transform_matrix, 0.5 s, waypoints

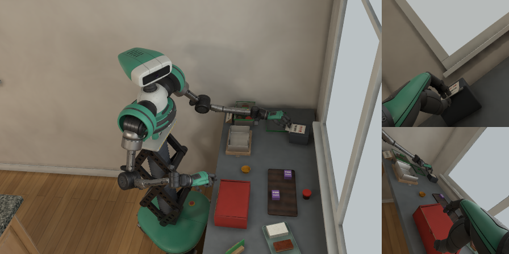R 400 -285 186, 23 25 -94, 63 69 34, 69, tips 15 5 124, 24 89 125, 6 89 125, -10 40 66, -22 39 59. L 689 389 82, 72 1 -70, -70 -1 -72, 2, tips 15 -39 124, 24 -56 126, 6 -57 125, -10 -40 64, -21 -39 57. Base. Camera 903 -1425 1607, -33 69 -64, 93 36 -10
right matrix: -0.737 0.635 0.234 0.400 0.676 0.692 0.253 -0.285 -0.002 0.344 -0.939 0.186; gripper: 0.069; thumb: 0.015 0.005 0.124; index: 0.024 0.089 0.125; middle: 0.006 0.089 0.125; ring: -0.010 0.040 0.066; little: -0.022 0.039 0.059
left matrix: 0.013 -0.698 0.716 0.689 -1.000 -0.012 0.007 0.389 0.004 -0.716 -0.698 0.082; gripper: 0.002; thumb: 0.015 -0.039 0.124; index: 0.024 -0.056 0.126; middle: 0.006 -0.057 0.125; ring: -0.010 -0.040 0.064; little: -0.021 -0.039 0.057
base: 0.000 0.000 0.000

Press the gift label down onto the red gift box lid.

right matrix: -0.737 0.635 0.233 0.401 0.676 0.692 0.252 -0.285 -0.001 0.344 -0.939 0.186; gripper: 0.070; index: 0.024 0.090 0.125; little: -0.021 0.039 0.059
left matrix: 0.013 -0.702 0.712 0.689 -1.000 -0.012 0.007 0.389 0.004 -0.712 -0.702 0.079; gripper: 0.000; thumb: 0.016 -0.048 0.121; index: 0.022 -0.046 0.122; middle: 0.006 -0.051 0.122; ring: -0.010 -0.040 0.060; little: -0.020 -0.040 0.054
